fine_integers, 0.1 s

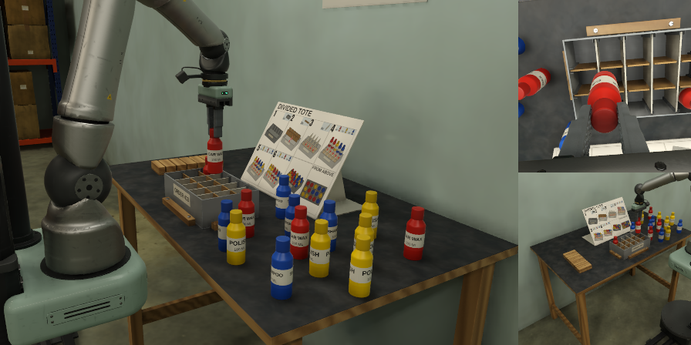R 424 218 239, -1 -1 -100, 0 100 -1, 25. Base. Camera -97 -867 482, 50 82 -28, 86 -52 1
42370,21841,23893,73,-31343,92,2478,0,0,0

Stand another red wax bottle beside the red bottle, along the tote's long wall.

44784,26374,23910,74,-31389,3,0,3,13,1
